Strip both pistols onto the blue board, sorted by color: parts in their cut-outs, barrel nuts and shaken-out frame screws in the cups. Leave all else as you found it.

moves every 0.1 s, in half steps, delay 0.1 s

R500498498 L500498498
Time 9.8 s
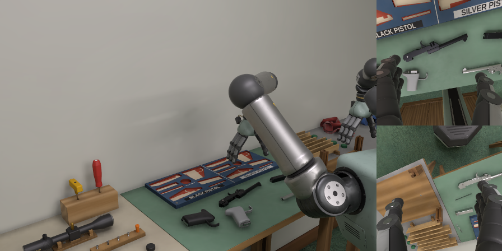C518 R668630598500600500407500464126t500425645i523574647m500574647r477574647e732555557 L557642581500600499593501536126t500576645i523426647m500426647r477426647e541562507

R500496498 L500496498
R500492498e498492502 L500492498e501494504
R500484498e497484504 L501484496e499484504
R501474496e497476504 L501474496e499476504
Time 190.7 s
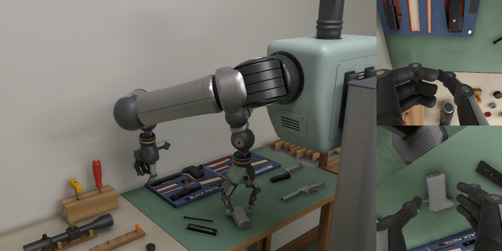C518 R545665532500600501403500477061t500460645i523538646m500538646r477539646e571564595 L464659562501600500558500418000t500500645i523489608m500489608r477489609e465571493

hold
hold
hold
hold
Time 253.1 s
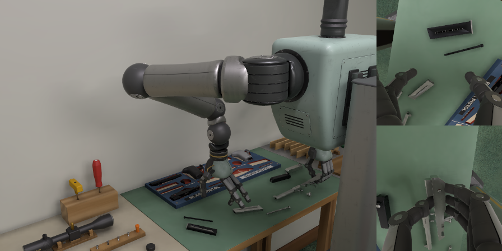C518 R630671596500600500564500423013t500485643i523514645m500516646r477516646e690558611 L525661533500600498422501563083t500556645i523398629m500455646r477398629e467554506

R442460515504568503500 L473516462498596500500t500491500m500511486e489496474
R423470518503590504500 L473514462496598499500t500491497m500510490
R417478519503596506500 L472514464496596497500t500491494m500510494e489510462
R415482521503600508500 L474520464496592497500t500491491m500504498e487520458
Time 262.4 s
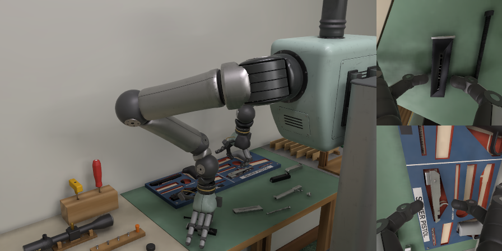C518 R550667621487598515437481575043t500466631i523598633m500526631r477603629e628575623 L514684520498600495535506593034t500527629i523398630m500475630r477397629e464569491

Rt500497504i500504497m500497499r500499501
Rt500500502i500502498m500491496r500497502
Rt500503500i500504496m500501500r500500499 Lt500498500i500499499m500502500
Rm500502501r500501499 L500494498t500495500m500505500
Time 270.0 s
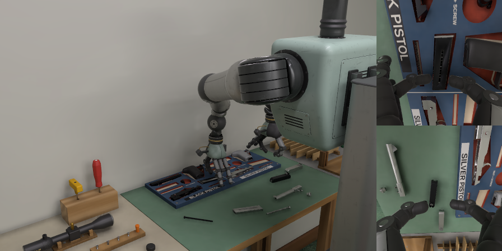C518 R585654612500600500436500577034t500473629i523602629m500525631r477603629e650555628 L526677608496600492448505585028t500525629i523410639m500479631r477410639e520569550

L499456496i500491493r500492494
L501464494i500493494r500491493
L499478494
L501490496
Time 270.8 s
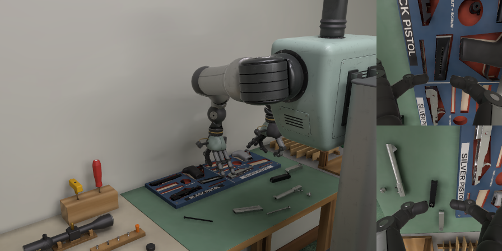C518 R585654612500600500436500577034t500473629i523602629m500525631r477603629e650555628 L526668608496600492448505585033t500527629i523401632m500475631r477398630e515563549

R497500492500488500500 L488494480t500495500m500505500
R494502487500472500500 L475488462502500500500t500495500
R489504478502448500500 L450478435504500499500i500496496m500505500
R482506469502426500500 L431470410504500497500t500497500m500505500
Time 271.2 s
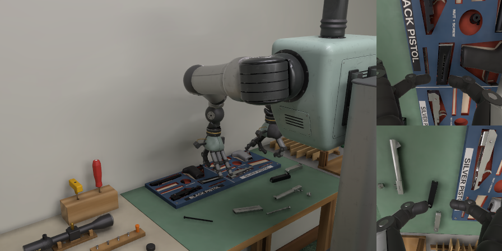C518 R584655611500600500425500566034t500473629i523602629m500525631r477603629e649555628 L523667603496600493448504585026t500523629i523402633m500480631r477399631e508562547

R479508463500412498500e463502503 L417464394504500497500t500497500
R479508461500406498500e459498503 L416462386504500497500
R483508463502402500500e464498501 L418462388506500497500t500501499m500502499
R483508463502402500500e462498501 L419462393506500497500t500499499i500497497m500505498r500500499
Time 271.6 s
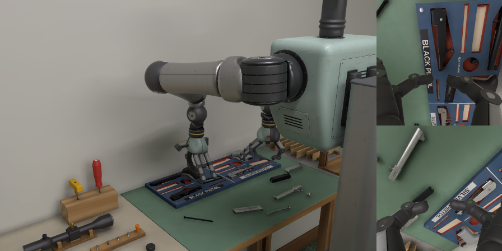C518 R579657603500600501400500504034t500473629i523602629m500525631r477603629e642556628 L504659581498600497448501585019t500520629i523402633m500484631r477399631e480555527

R480508465500404498500e458500500 L440472417t500499500i500496496m500500499r500499498
R481510463500402498500e454500498 L461482446500500498500t500499499m500501499
R480512465500402498500 L481492473t500498500i500496496m500497501r500496496
R482510465500404498500 Lm500498501r500496496
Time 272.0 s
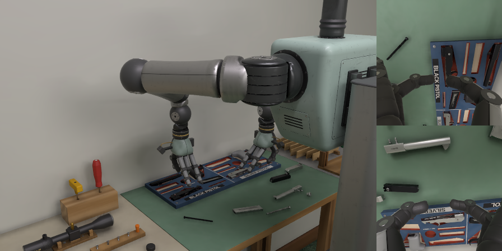C518 R575659596500600502424501435034t500473629i523602629m500525631r477603629e633555628 L492654565500600500448499585017t500520629i523403634m500485630r477402633e466550506

R482510465500402498500
R483510463502400498500e449498491
R483510463502404498500e449492491
R479508461500402498500 Li500496497r500496496
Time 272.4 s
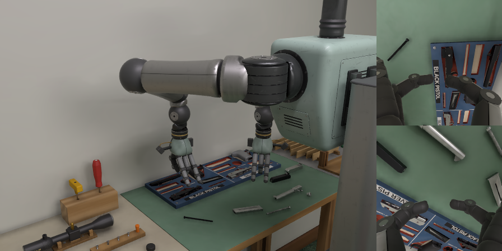C518 R571662588499600503487503401034t500473629i523602629m500525631r477603629e623556627 L492654565500600500448500585017t500519629i523403634m500484631r477402633e466550505

R479508463501402496500
R481510463503402496500
R481510463502402498500 L502498498i500496496
R481508463500402498500e448494479 Lr500496496
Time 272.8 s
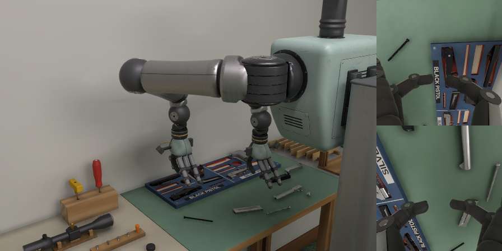C518 R566664580499600504558503419034t500473629i523602629m500525631r477603629e611555624 L492654565500600500448500585017t500518629i523401632m500484631r477402633e466550505

R482508465501402496500e448490479 Li500496497
R481510463503402496500e448492479
R481510463503402496500e449496475
R481508463501402496500e451492473 Lr500496496
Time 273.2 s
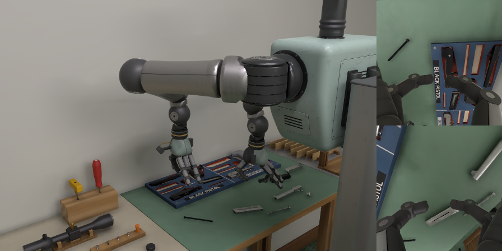C518 R563666574499600504595502470034t500473629i523602629m500525631r477603629e600554620 L492654565500600500448500585017t500518629i523399631m500484631r477402633e466550505

R483508463501402496500
R483508463503402496500
R483508463503404494500
R481506463503402494500
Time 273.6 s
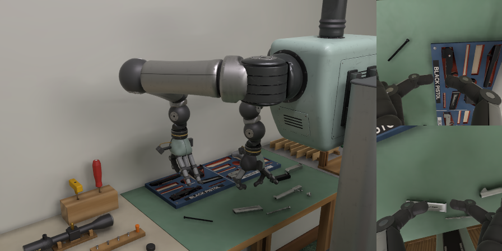C518 R558669565499600505586499551034t500473629i523602629m500525631r477603629e589552613 L492654565500600500448500585017t500518629i523397629m500484631r477403634e466550505

R482508465503404496500 Lr500496496
R483508463501400496500e455482460
R483510463501402494500e459492460
R482514465503402494500e472516470
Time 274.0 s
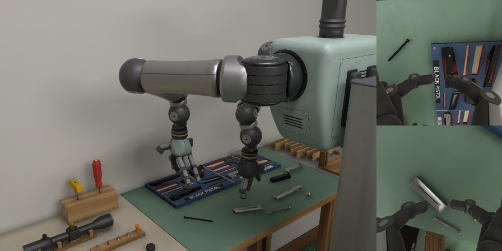C518 R553671558498600505528495596034t500473629i523602629m500525631r477603629e578549605 L492654565500600500448500585017t500518629i523397629m500484631r477403634e466550505

R488524472503422494500e486540482
R491532479501442496500e494546487 Lr500496497
R498532488500468498500
R503526496
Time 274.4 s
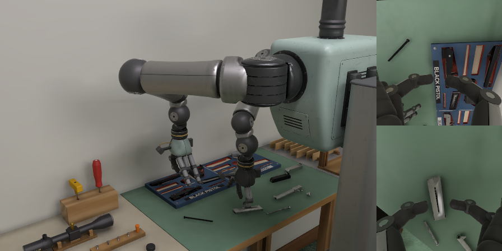C518 R550676552499600506479494598034t500473629i523602629m500525631r477603629e573556599 L492654565500600500448500585017t500518629i523397629m500484631r477403634e466550505

R502516498 Lr500496496
R502504500500500502500 Lr500496497
hold
hold
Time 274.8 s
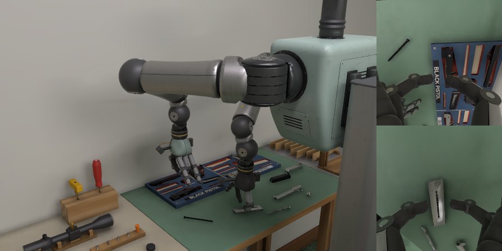C518 R550680552499600506474494596034t500473629i523602629m500525631r477603629e573559598 L492654565500600500448500585017t500518629i523397629m500484631r477400632e466550505

hold
hold
L504498501
R504500501 L506498503
L505498505
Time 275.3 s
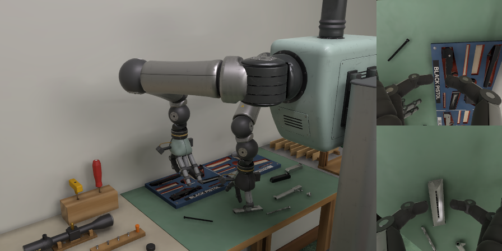C518 R550680552498600506474494596034t500473629i523602629m500525631r477603629e573559598 L492654565500600500448500585017t500518629i523397629m500484631r477397629e466550505

R504498501
hold
hold
hold
R506502499
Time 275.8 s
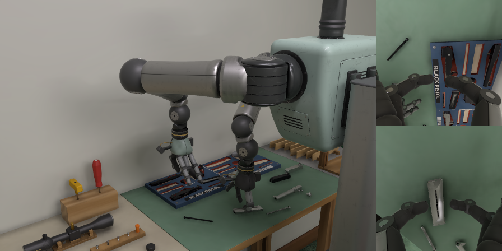C518 R550680552498600506475494596034t500473629i523602629m500525631r477603629e573559599 L492654566500600500448500585017t500518629i523397629m500484631r477397629e466550505

R510504499e511518508
R512506500500502500500e517524512
R512506502e515522510
R508506501e511516508
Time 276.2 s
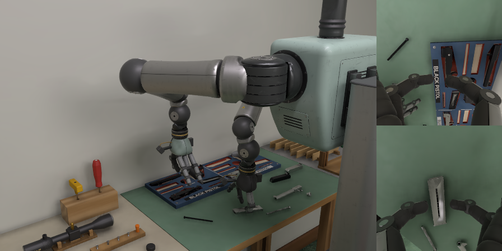C518 R552681552498600506475494597034t500473629i523602629m500525631r477603629e575561600 L492654566500600500448500585017t500518629i523397629m500484631r477397629e466550505

R504508499
R502508498
R502508498
R502508498
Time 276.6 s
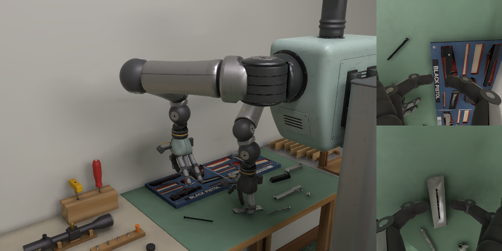C518 R552683552498600506475494597034t500473629i523602629m500525631r477603629e576564600 L492654566500600500448500585017t500518629i523397629m500484631r477397629e466550505

R502508500
R502508500
R504508501
R504508501
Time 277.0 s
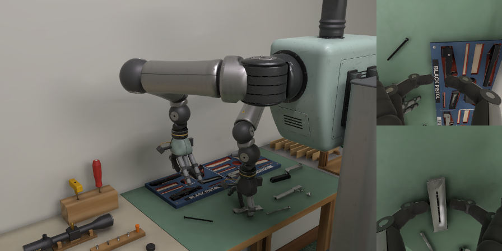C518 R552685552498600506475494597033t500473629i523602629m500525631r477603629e576566600 L492654566500600500448500585017t500518629i523397629m500484631r477397629e466550505

R502498500
hold
Rt500499501
hold
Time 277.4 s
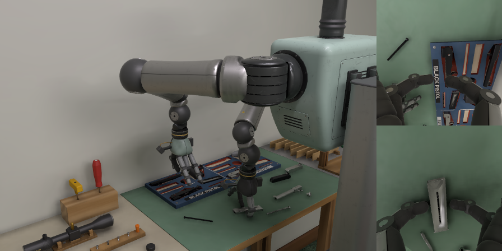C518 R552685552498600506475494597033t500474628i523602629m500525631r477603629e576566600 L492654566500600500448500585017t500518629i523397629m500484631r477397629e466550505

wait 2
R504494501t500502500m500498500
R504492501t500505500m500495500
R502494500
Rt500504500m500495500
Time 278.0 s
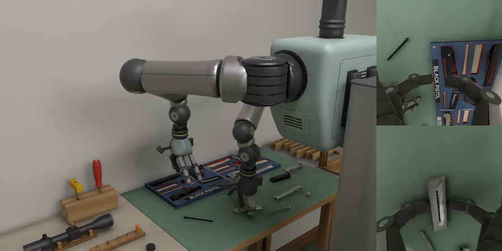C518 R552684552498600506475494597031t500475629i523602629m500523631r477603629e576565600 L492654566500600500448500585017t500518629i523397629m500484631r477397629e466550505

Rt500503500m500495500
Rm500495500
Rt500503500m500495500
Rt500499500m500499500
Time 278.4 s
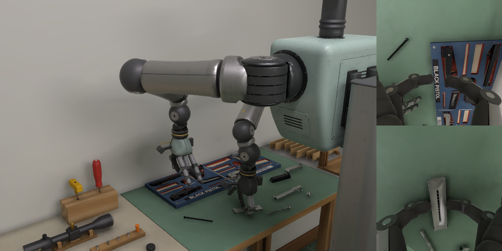C518 R552684552498600506475494597021t500479629i523602629m500517631r477603629e576565600 L492654566500600500448500585017t500518629i523397629m500484631r477397629e466550505

Rt500501499i500499501m500497498r500498502
Rt500502498i500496503m500495497r500495504
R502494498i500495504r500494505
R504488499t500503499i500495504m500495498r500494505
R502484500i500496504m500494498r500494505
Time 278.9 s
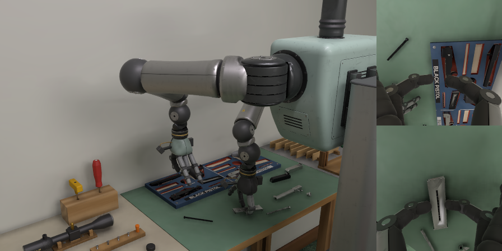C518 R552683552498600506475494597020t500479628i523599631m500516630r477599632e576565600 L492654566500600500448500585017t500518629i523397629m500484631r477397629e466550505

R502480500t500504498i500495504m500493497r500494505
R502474500t500505498i500493505m500492497r500494504
R504474501
R504484499t500506497i500493504m500491496r500497502
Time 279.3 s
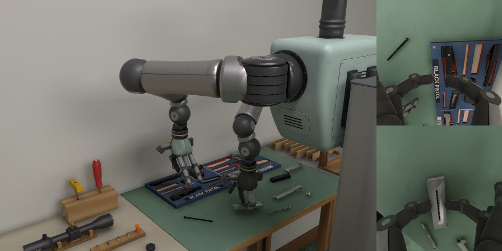C518 R552678552498600506475493597019t500479629i523593637m500516631r477591638e576562601 L492654566500600500448500585017t500518629i523397629m500484631r477397629e466550505

Ri500493504r500494503
Ri500493504r500493504
Ri500494504r500494503
R502496500i500494503r500494503 L504498499500498500500
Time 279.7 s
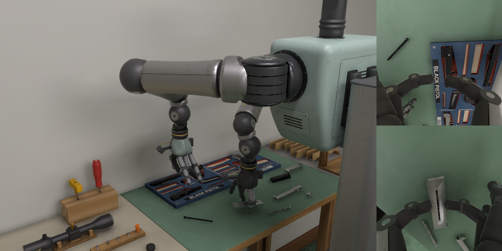C518 R552677552498600506475494597019t500479629i523585641m500516631r477585642e576561601 L492654566500600500448500585017t500518629i523397629m500484631r477397629e466550505

R502488500i500494503r500495502 L505502495500488500500
R504478503500502500500i500495503r500495502 L508506487500474500500
R509466521500518500500 L515514476500448500500
R516458548498538502500 L521520466500424500500
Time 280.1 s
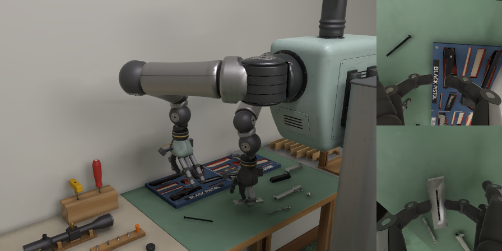C518 R552674553499600506477494597019t500479629i523579644m500516631r477579644e577559602 L493655564500600500436500577017t500518629i523397629m500484631r477397629e466551504

R527460582496562503500 L521524460500410500500
R537470606496584503500 L523524461500406500500e495530477
R537478616496592503500 L525524461500406500500e497526479
R537484618496594503500 L524524459500406500500
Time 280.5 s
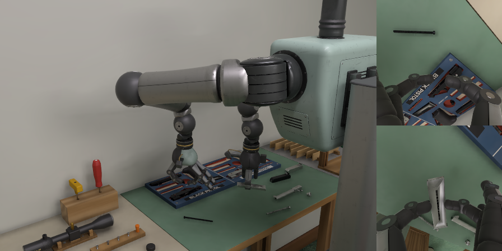C518 R558667572499600504529497596019t500479629i523578645m500516631r477579644e592553615 L497660556500600500402500520017t500518629i523397629m500484631r477397629e464558499

R539488618498594502500 L522524458500404500500
R539492618498596502500 L522526456500404498500
R535496614496592499500 L522524458500406498500
R537500618496594499500e581498517 L522526458500404500500e501526478
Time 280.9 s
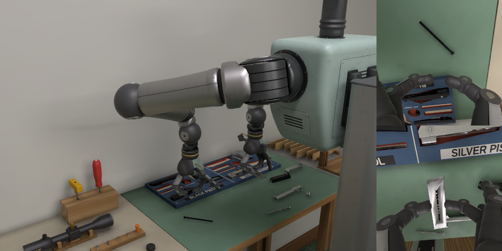C518 R566665598500600501585500553019t500479629i523578645m500516631r477579644e617551626 L502666547500600500413500450017t500518629i523397629m500484631r477397629e464565493

R537502616498594500500 L521526460500406500500e503526480
R539504618498594498500 L521528460500410500500e503528478
R537508614498592498500 L514536470500432500500
R535510614498594498500 L509542481500460500500
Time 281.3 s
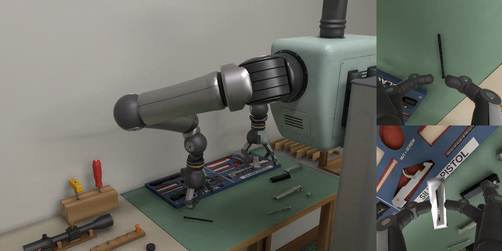C518 R573666624501600498599499484019t500479629i523578645m500516631r477579644e633552629 L506672539499600500463500407017t500518629i523397629m500484631r477397629e464571487

R535514614499596496500 L506538489500480500500
R536520610499592496500 L501526496
R529532587501572496500
R520538561500552498500 L500502498
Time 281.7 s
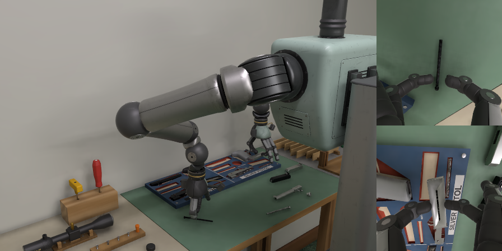C518 R581670648501600495565496425019t500479629i523578645m500516631r477579644e638557628 L507680537499600500476500403017t500518629i523397629m500484631r477397629e465576485

R510532532500526498500
R503520508
R500510498502500500500
hold
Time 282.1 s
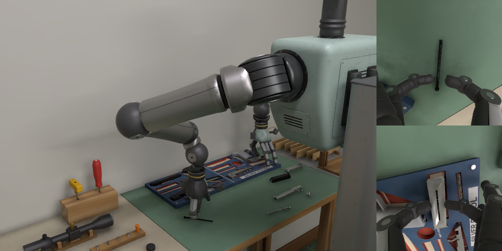C518 R583676655502600495551494414019t500479629i523578645m500516631r477579644e634562627 L507680537499600500476500403017t500518629i523397629m500484631r477397629e465576485

hold
hold
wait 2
R499496496
hold
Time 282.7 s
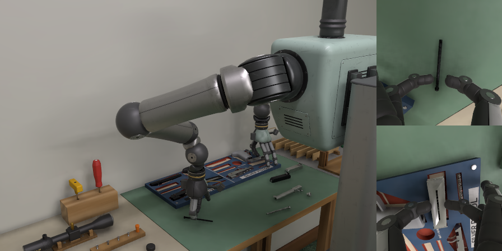C518 R583677655502600495551495414019t500479629i523578645m500516631r477579644e635563627 L507680537499600500476500403017t500518629i523397629m500484631r477397629e465576485

L500498498
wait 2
R501500496
R503502496
R506504497
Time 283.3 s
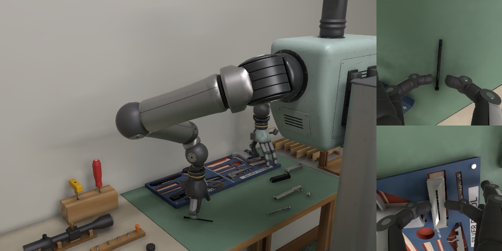C518 R583677655502600495551495414019t500479629i523578645m500516631r477579644e634563627 L507680537499600500476500403017t500518629i523397629m500484631r477397629e465576485

R508504499500498500500
R506506499
R502506498
R501508496
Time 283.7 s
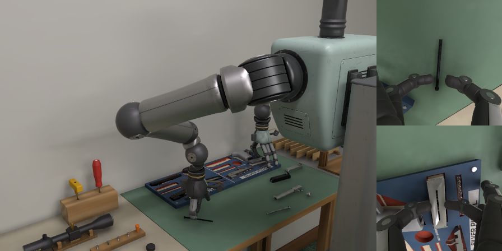C518 R584679655502600495552495415019t500479629i523578645m500516631r477579644e635563627 L507680537499600500476500403017t500518629i523397629m500484631r477397629e465576485

R500508498
R500498498
Ri500499500r500498501
hold
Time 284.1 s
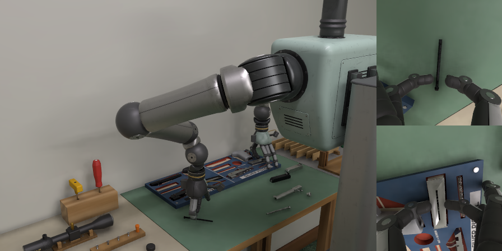C518 R583680655502600495552494415019t500479629i523579645m500516631r477579644e634564627 L507680537499600500476500403017t500518629i523397629m500484631r477397629e465576485

R502498498
hold
hold
R502496498t500506498i500499500m500492496
R504496499t500503499m500496498r500499500
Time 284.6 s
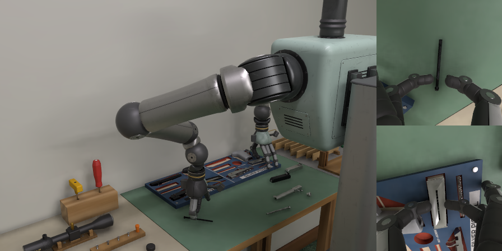C518 R584679655502600495552495415019t500479629i523579645m500516631r477579644e634564627 L507680537499600500476500403017t500518629i523397629m500484631r477397629e465576485

R504496499t500499500i500501500m500500501r500501500
R502494498i500501500m500501500r500501500
hold
R500492498t500497500i500506497m500505500r500506497
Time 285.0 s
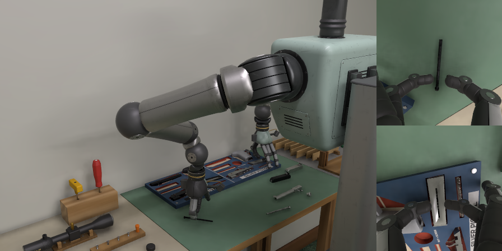C518 R584679655502600495552495415020t500478629i523579645m500516631r477580644e635564627 L507680537499600500476500403017t500518629i523397629m500484631r477397629e465576485

R500484498t500495500i500514492m500508500r500514492
R500472498i500517490m500508500
R500462498t500497500i500516489r500513491
R502456498t500499500i500510492r500511492
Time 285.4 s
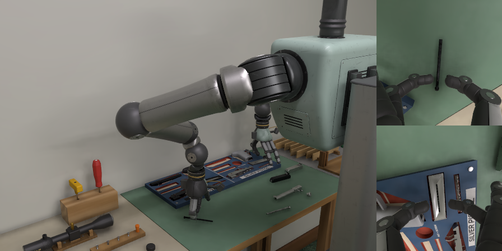C518 R584676655502600495552495415030t500475629i523590639m500522631r477590639e636562627 L507680537499600500476500403017t500518629i523397629m500484631r477397629e465576485

R502464498i500505495r500509493
R501478496i500504496r500506495
R500490498i500506495
hold
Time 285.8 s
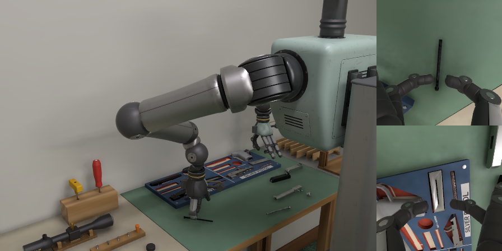C518 R584668655502600495552495415033t500474629i523597634m500525631r477601630e639558628 L507680537499600500476500403017t500518629i523397629m500484631r477397629e465576485

Rr500501499
hold
Rt500502500m500498500
Rt500505500m500495500 L504502499
L508504499
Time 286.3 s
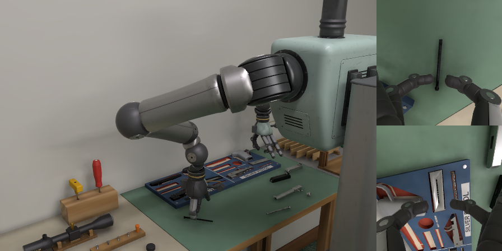C518 R584668655502600495552495415033t500474629i523602629m500525631r477602629e638558628 L507680537499600500476500403017t500518629i523397629m500484631r477397629e465576485

Rt500504500m500495500 L510506499
Rt500503500m500495500 L508506499
L506506499
Rt500503500 L502508498
